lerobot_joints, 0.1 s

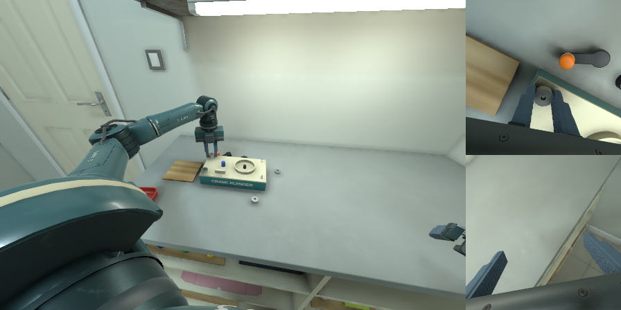R joints 92 52 -84 136 -130 99 -86, 451 -203 153, 69 -18 -70, -26 -96 -1, 110. L joints 76 67 -68 77 -97 97 -126, 484 480 68, 0 0 -100, 71 -71 0, 24. Torso joints 334. Base. Head 39 34. Camera 99 55 441, 65 52 -56, 62 -78 0
{"right_j1.pos": 91.7, "right_j2.pos": 52.1, "right_j3.pos": -84.4, "right_j4.pos": 135.8, "right_j5.pos": -129.7, "right_j6.pos": 98.8, "right_j7.pos": -85.9, "right_grip.pos": 100, "left_j1.pos": 75.8, "left_j2.pos": 67.0, "left_j3.pos": -68.4, "left_j4.pos": 77.3, "left_j5.pos": -97.1, "left_j6.pos": 96.8, "left_j7.pos": -126.2, "left_grip.pos": 22, "t1.pos": 333.5, "forward.pos": 0.0, "left.pos": 0.0, "turn_left.pos": 0.0, "pan.pos": 38.6, "tilt.pos": 33.7}

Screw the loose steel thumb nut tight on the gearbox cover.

{"right_j1.pos": 91.7, "right_j2.pos": 52.1, "right_j3.pos": -84.4, "right_j4.pos": 135.8, "right_j5.pos": -129.7, "right_j6.pos": 98.8, "right_j7.pos": -85.9, "right_grip.pos": 100, "left_j1.pos": 75.7, "left_j2.pos": 67.1, "left_j3.pos": -68.3, "left_j4.pos": 77.4, "left_j5.pos": -97.0, "left_j6.pos": 96.6, "left_j7.pos": -125.9, "left_grip.pos": 0, "t1.pos": 333.5, "forward.pos": -0.2, "left.pos": 0.0, "turn_left.pos": 0.0, "pan.pos": 38.4, "tilt.pos": 33.7}
